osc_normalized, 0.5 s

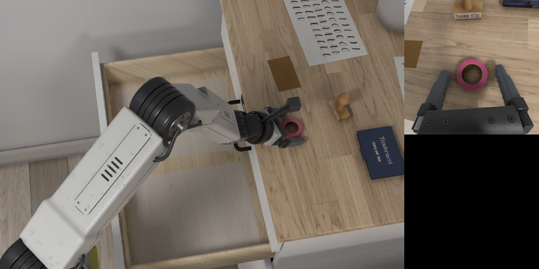R 419 -515 278, 21 -77 -60, -97 -26 0, 68. Camera -201 -191 1517, 45 -9 -89, -17 -98 1

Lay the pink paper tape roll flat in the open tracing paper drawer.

[-0.002, -0.009, -0.011, 0.000, 0.000, 0.000, 0.18]
